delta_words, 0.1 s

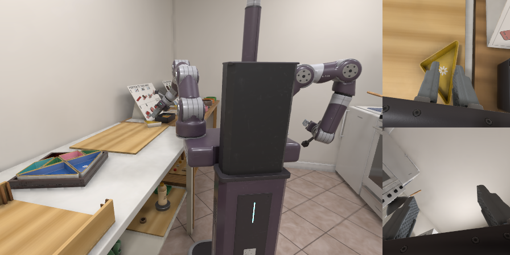R 662 294 1049, 37 9 93, -82 -44 37, 94. L -248 296 1336, -66 74 11, 28 11 95, 24. Base. Camera 382, 0 27 96, 100 0 0

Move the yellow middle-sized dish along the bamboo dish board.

R right 0 tipaway 0 L right 11 down 1 away 12 tipaway 1 cw 2 B500500500
